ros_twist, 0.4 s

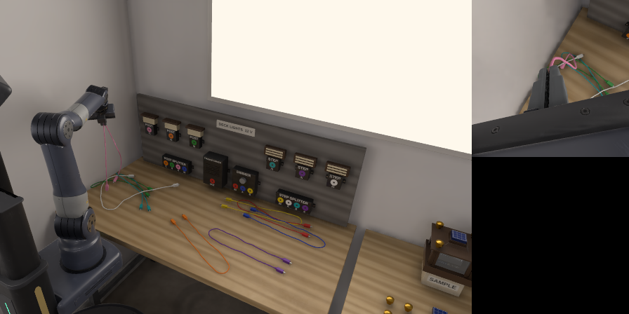R 459 239 377, 44 44 -78, 71 -71 0, 2. Base. Camera -563 -925 1037, 78 38 -49, 46 -89 4

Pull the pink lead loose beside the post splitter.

twist: {linear: {x: 0.000, y: 0.000, z: 0.000}, angular: {x: 0.00, y: 0.00, z: 0.00}}
gripper: {position: 0.000}
cmd_vel: {linear: {x: 0.000, y: 0.000}, angular: {z: 0.000}}
